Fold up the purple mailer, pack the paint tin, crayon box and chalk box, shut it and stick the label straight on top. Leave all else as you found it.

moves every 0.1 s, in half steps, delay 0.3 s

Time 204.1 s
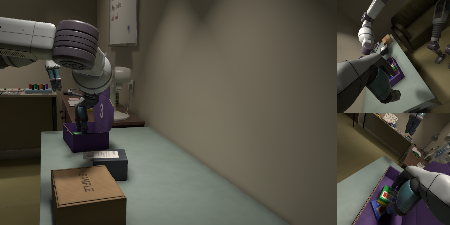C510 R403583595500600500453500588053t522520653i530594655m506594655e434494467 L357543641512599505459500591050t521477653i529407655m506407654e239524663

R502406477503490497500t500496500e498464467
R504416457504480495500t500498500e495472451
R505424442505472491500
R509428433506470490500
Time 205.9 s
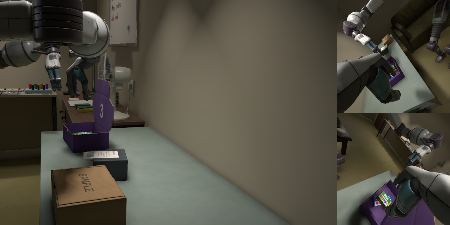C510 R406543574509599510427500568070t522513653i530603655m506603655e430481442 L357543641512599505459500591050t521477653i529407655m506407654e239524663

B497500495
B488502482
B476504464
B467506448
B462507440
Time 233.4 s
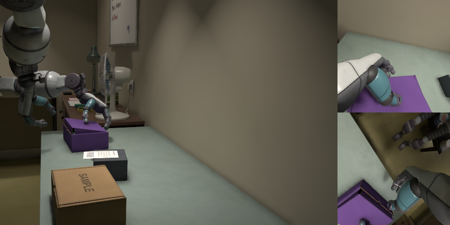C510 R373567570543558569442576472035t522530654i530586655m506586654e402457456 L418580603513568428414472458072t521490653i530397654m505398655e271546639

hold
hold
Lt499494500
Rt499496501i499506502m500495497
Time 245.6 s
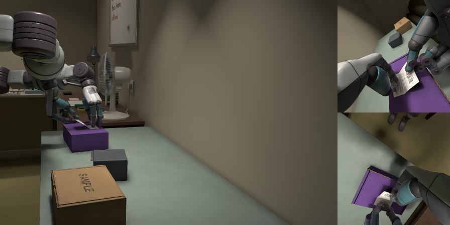C510 R395571592576552538445583496000t521551653i525568655m509555581e402489476 L414578601508600502441503581006t522455653i530429655m506428655e288537637

Ri500502500
Rt500499500 Li500500499
R502500501i499501500 L502514501t499501500
Rt500497500i499503500
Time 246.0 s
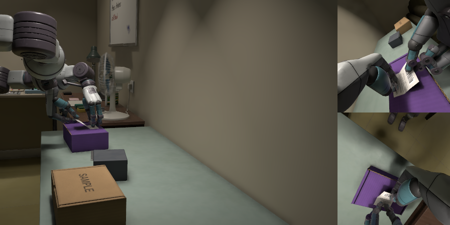C510 R395571591576552538445583496000t521550653i525568655m509556581e402489476 L414578601508600502441503581006t521455653i530429655m506428655e288537637

Rt501492500i499507499m500499503 Li500499501
Rt501489500i499512499m500500503
Rt500488500i498514498m500497505
Ri499512498m500498505
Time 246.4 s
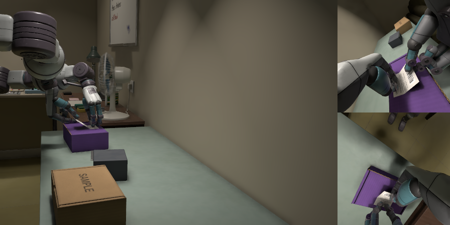C510 R395571591576552538445583496000t521549653i524571655m509555582e402489476 L414578601508600502441503581006t521455653i530429654m506428655e288537637

Ri499508499m500498505
Rt500498500i499504500m500502506 Li500498500
Ri499501500
Ri499499501
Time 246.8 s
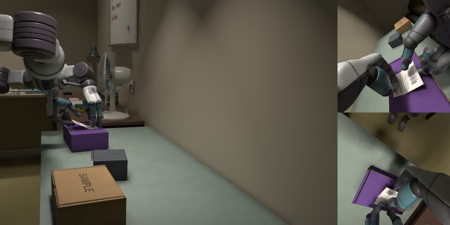C510 R396571591577552538445584496012t521536653i523586653m509552588e402489476 L414578601508600502441503581006t521456653i530430654m506428655e288537637

Ri500497501 Li500498501
Ri500496501
R498502499i500496500
R496502499i500496500
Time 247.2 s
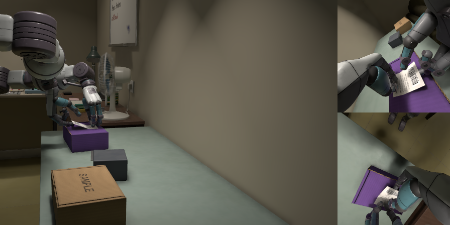C510 R395571591577552538445584496015t521535653i522588654m509555593e402489476 L414578601508600502441503581006t521455653i530429654m506428655e288537637

R494502498
R491502495i500496500
R491502495
R490500494e501492498 Lt499501501
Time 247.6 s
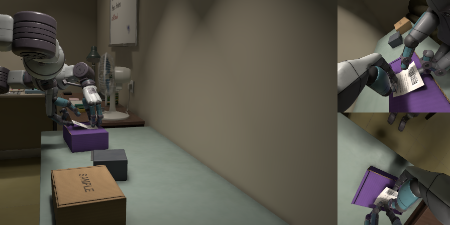C510 R394571591577552538445584496014t521535653i523584655m509555593e402489476 L414578601508600502441503581006t521455653i530429655m506428655e288537637

R491500496 L499514502
R490500498
R490500498
R493500497
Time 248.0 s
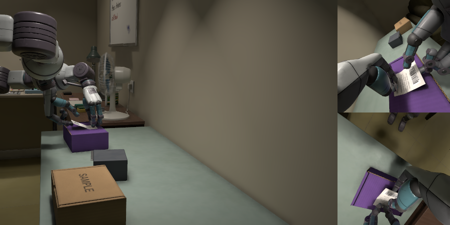C510 R393571590577552538445584496013t521535653i523582655m509555593e402488475 L414578601508600502441503581005t521454653i530429655m506428655e288537637

R495502496 Lt500504501
R495502496
R494502498 Lt500505501
R494502500
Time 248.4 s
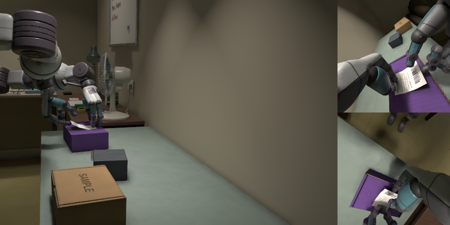C510 R391571589577552538445584496012t521535653i523581655m509555593e402489475 L414578601508600502441503581004t521453653i530428655m506428655e288537637

Lt501505501
Lt501505501
R502502501 Lt501506502
Li499499500
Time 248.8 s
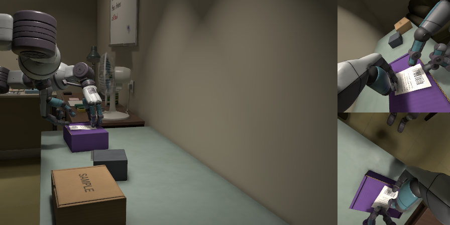C510 R389571589577552538445584496012t521535653i523581655m509555593e402489475 L414578601508600502441503581005t521454653i530429655m506428655e288537637

L499516502
hold
Lt501507501i501500500
R503504503 Li501501500
hold
Lt501507502
hold
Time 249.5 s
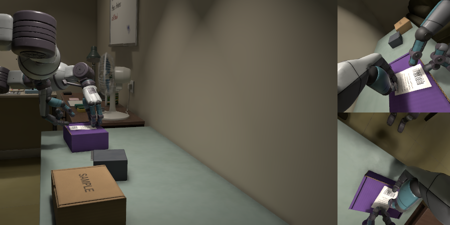C510 R389571589576552538445584496012t521535653i523581655m509555593e402489475 L414578601508600502441503581005t521454653i529428655m506428655e288537637

hold
L499516504500498500500
L499516504500494500500
L499516504499492502500t502508502
L499516504499492502500
L500516504500490500500
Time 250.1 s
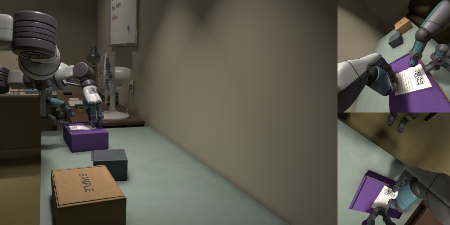C510 R389572589576552538445584496012t521535653i523581655m509555593e402489475 L415578601508600502440503580005t521454653i530429655m506428655e287537637

L500516504500490500500
L499516504500492500500t502508501
hold
hold
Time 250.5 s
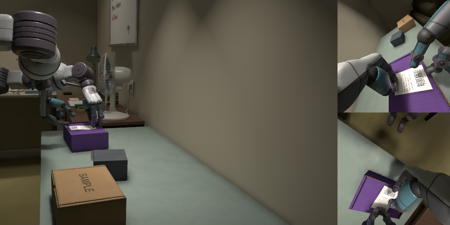C510 R389572589576552538445584496012t521535653i523581655m509555593e402489475 L415578601508600503435503576006t522455653i530429655m506428655e287537638

hold
Lt501506502
Lt501505501
Lt500498499i500502499m500502499
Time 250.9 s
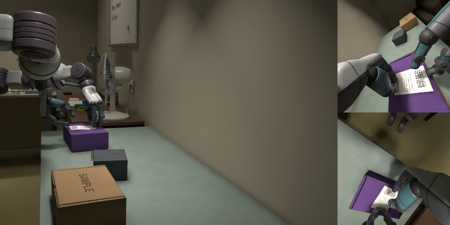C510 R389571589576552538445584496012t521535653i523581655m509555593e402489475 L415578601508600503433503575008t522457653i530429655m506428655e286538638

R495498496 Lt500494499i500504499
R481494484 Lt500493499m500502499
R467486468 Lt501492498i500505498m500502499
R461478451 Li500502499
R470468435e509472454 Lt500503501i500496501m500498501
R487458424
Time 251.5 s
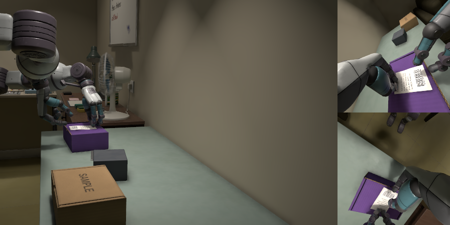C510 R385570585576552538445584496012t521535653i523581655m509555593e403488473 L414578602508600504433503574001t522453652i530433653m506431654e286537638

R498462433 Lt499505502i500495502
R503478465 Lt500505502i500496501m500499500
L500516500i500496501
hold
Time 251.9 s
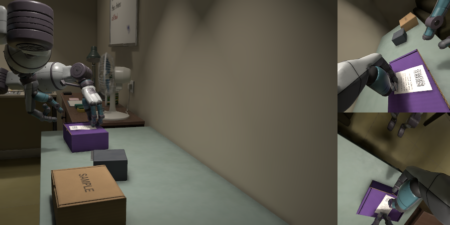C510 R381562570576552538445584496012t521535653i523581655m509555593e405482461 L415578602508600504433503575003t521454653i530431654m506429655e286538638

hold
Lt501504501
Lt501505501
R503492486
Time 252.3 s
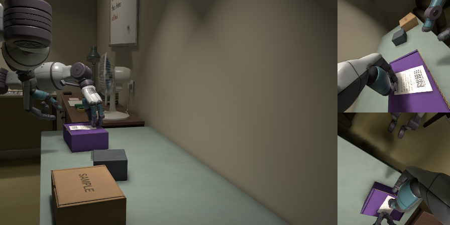C510 R381561570576552538445584496012t521535653i523581655m509555593e405482460 L414578602508600503433503575005t521454653i530428655m506429654e286538638

R504478463
R504470446 Lt501505502
R505468442
R504476457 L501516503t501506502
